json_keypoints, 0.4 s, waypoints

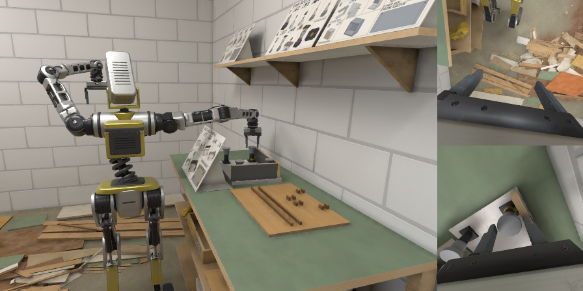R 197 -767 964, -1 -1 -100, -37 -93 1, 58. L 373 153 1246, 0 0 -100, 0 100 0, 110. Base. Camera -1457 -51 1371, 94 -28 -22, -28 -96 1
{"right": {"points": [198.6, -766.2, 1083.9, 211.9, -731.1, 963.4, 182.8, -803.8, 964.4]}, "left": {"points": [373.5, 153.3, 1365.9, 373.4, 218.1, 1245.8, 373.6, 88.1, 1245.9]}, "base": [0.0, 0.0, 0.000]}

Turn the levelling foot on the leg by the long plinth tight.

{"right": {"points": [199.0, -766.4, 1084.5, 177.9, -733.3, 964.5, 216.8, -801.2, 964.5]}, "left": {"points": [373.2, 152.9, 1366.3, 373.2, 217.8, 1246.2, 373.4, 87.8, 1246.4]}, "base": [-0.3, 0.0, 0.000]}
